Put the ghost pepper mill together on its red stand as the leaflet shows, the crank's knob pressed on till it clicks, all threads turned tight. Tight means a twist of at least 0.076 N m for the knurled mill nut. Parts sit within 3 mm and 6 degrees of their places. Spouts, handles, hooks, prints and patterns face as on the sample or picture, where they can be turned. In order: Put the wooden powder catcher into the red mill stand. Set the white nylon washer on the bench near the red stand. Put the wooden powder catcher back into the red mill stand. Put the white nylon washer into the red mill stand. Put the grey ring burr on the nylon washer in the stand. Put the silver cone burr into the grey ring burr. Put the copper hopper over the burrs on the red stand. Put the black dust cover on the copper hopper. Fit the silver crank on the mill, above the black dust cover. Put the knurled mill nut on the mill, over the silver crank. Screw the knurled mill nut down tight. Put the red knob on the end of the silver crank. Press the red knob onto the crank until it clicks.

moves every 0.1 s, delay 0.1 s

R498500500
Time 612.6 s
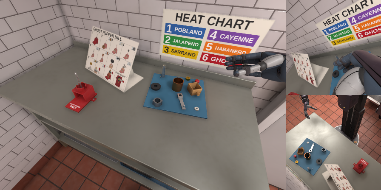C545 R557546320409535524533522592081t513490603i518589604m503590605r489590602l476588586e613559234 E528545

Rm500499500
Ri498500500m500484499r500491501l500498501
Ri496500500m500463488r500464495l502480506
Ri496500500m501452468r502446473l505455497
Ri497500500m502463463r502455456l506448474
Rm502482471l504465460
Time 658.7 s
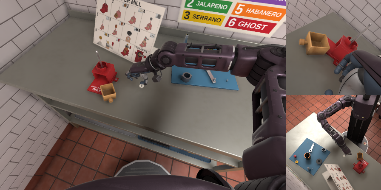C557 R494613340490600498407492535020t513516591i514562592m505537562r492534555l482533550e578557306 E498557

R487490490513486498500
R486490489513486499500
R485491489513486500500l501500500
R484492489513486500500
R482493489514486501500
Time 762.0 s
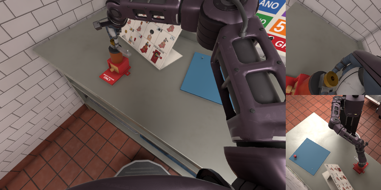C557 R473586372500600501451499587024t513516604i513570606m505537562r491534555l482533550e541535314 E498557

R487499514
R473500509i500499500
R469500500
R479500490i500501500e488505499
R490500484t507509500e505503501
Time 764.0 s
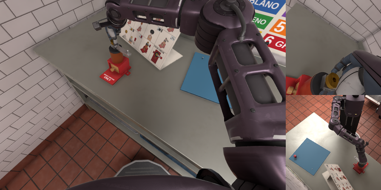C557 R472586371500600501450499587024t515517604i515569606m505537562r491534555l482533550e541538315 E498557

R492500515i499492500
R474499509i499498500
R468500500i499500500
R477499490
R489500485t509508500i500501500
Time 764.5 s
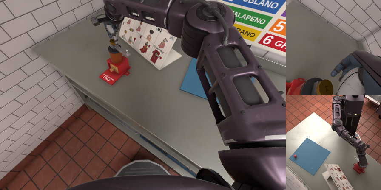C557 R468586377501600500451500587028t504508604i513562605m505537562r491534555l482533550e531541315 E498557

R502499489t514510501
R515499499t505505500
R515499502t501501500
R507500500t499499500
Re501495499
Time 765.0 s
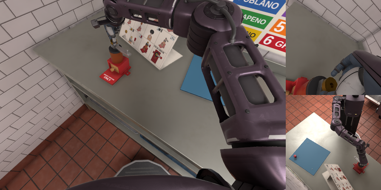C557 R470586374500600500451500587021t514517604i513563605m505537562r491534555l482533550e537540315 E498557

Rt499499500
hold
hold
Rt499505500i500495500
hold
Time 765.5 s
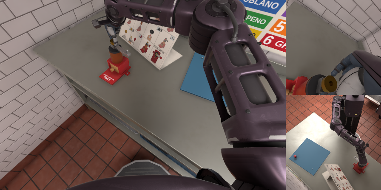C557 R470586374500600500451500587022t513515604i513563605m505537562r491534555l482533550e537538315 E498557

Ri500495500
Rt500504500i500495500
Rt500499500i500494500
Rt501504499i501495499
Rt501512497i502488496m500500498r500500498l500500498
Rt502521494i503481493m500500497
R500500499500502500500t502521494i503481493r500500497l501500498
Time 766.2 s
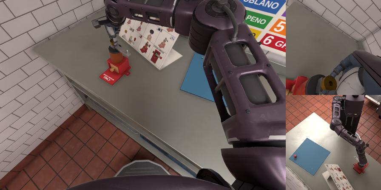C557 R470586374500600500451500587013t513521604i513557605m505537561r491534554l482533549e537538315 E498557

R499499499500504500500i503480494m500500497l501501498
R499499499500508500500m500500497r500500498
R499500499500513500500r500500498l500500498
R499500499500517500500m500500497r500500498l500500498
R499500499500519500500
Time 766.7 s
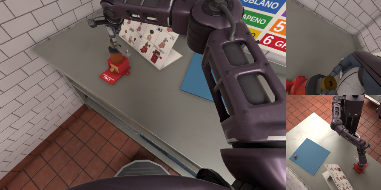C557 R470586374500600500464500593013t511521604i515556606m505537557r492534551l482534546e535538315 E498557

R500500499500520500500t506521494i501481493m500500497r500500498l500500498
R500500499500520500500
R500500499500520500500t510521494m500500498r500501498l500501498e485504499
R501499499500520499500e484509499
R501500499500520499500t514521494m500501499
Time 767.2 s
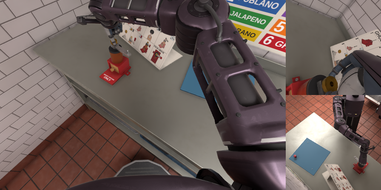C557 R470587374500600500502500600012t506521604i515556605m505537553r492534548l482535543e527538314 E498557

R502500499500520499500
R503499499500517500500t515522493r500501499
R502499498500512500500
R501500498500507500500t515521493
hold
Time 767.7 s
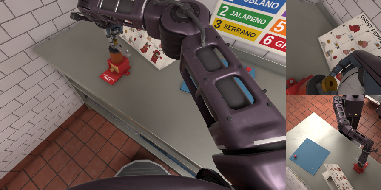C557 R470587374500600500526501597012t507522604i515555605m505538553r492535547l482535543e521539312 E498557

Rt516521493r500501499
hold
R500499498
Rt512516496i500485495
Rt504505499i499495499
R500498498t500499500i500501500
R500497498t500497500i500503500
R501496499t501495500i500505500
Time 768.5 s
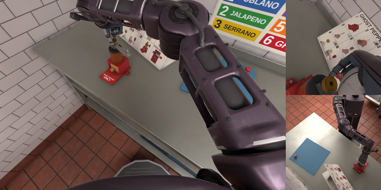C557 R470586374500600499526501596014t506520604i515558606m505538553r492536547l482535543e520539312 E498557

R502492502501501501500t504491500i499509500m500499504r500500503l500500502
R504488506501501502500t505493501i498508500m500498506r500499503l500499503
R508483512501501505500t505496501i498504500m500499506r500498506l501498505
R514480516502502508500m500500505r500499503l500499503
R523480519503503512500i499499500m500501504l500500503e526490505
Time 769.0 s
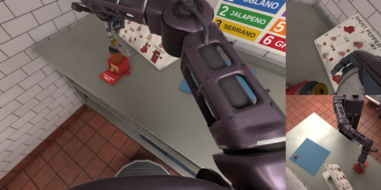C557 R472581378495600501528501596026t511512604i513566606m505536559r492535551l482533547e522538312 E498557

R530481519503504515500t501501500r500500502l500500501e536487504
R538483515504506516500l500500501e549490503
R544486509505507517500l500500501e560494501
R549490501505508517500r500500502e567498497
R553495494505509516500
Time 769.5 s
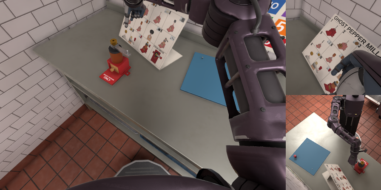C557 R493572386466593511539503592026t512513605i513565606m505537562r492534554l482533549e550533313 E498557

R554499489506509515500r500499502l501499501
R554502486506510514500
R554506483506512513500
R554509481505513511500
R553511481505513510500
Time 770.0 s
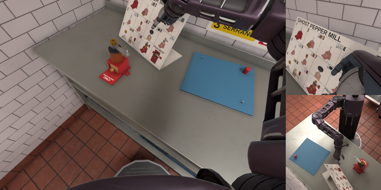C557 R518573380449581528553505584025t512513605i513565606m505537562r492533556l482533550e577537306 E498557

R552512480505513508500
R552514481505514506500
R551515481505515505500e533512467
R551517481505515504500e529511467
R551517482504516503500e525513469
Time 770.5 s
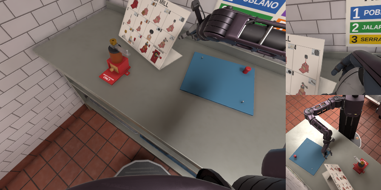C557 R546579371449571548572506569025t512513605i513565606m505537562r492533556l482533550e599545289 E498557

R551519483503516502500e521512469
R550520484502516501500e518508472
R550521485502517500500
R550520487501518499500
R549521488500518499500
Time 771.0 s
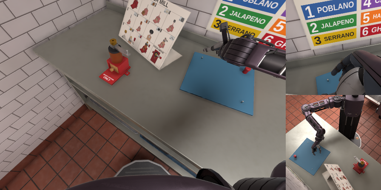C557 R574590364464567565589505545025t512513605i513565606m505537562r492533556l482533550e609551274 E498557

R549521489499518499500
R549521490499518498500
R549520492498519498500
R550520494497519498500
R550519495496519498500e499501503
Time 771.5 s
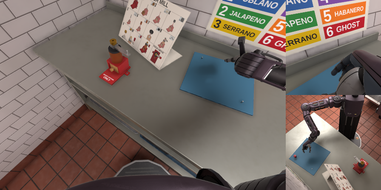C557 R601601359488569572599503513025t512513605i513565606m505537562r492533556l482533550e612555267 E498557

R547516497496517498500
R544512498496515498500
R538509498496512498500
R529505499497509499500
R519502500499506500500
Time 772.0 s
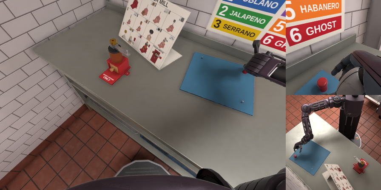C557 R625609357509574567599500486025t512513605i513565606m505537562r492533556l482533550e611556269 E498557

R510500500
R504500500
hold
R499499499
hold
hold
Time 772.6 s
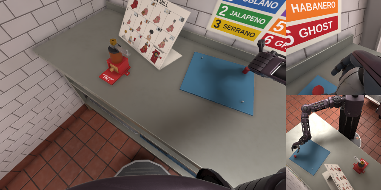C557 R629609357511574566599500483025t512513605i513565606m505537562r492533556l482533550e611556270 E498557

hold
R500503503t500501500i500499500
R500507507499500499500t500507499i500493499r500500499
R501514512t500501500i500499500
R501518516t501509499i501491499m500500499l500500499
R502520514t500499500i500502500m500500501l500501500
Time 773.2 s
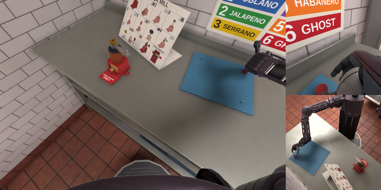C557 R630613361512575565599499483020t512516604i513562605m505537562r492533555l482532550e609558273 E498557

R501517510
R500511504m500500501l500500501
R499506501e497500504
hold
hold
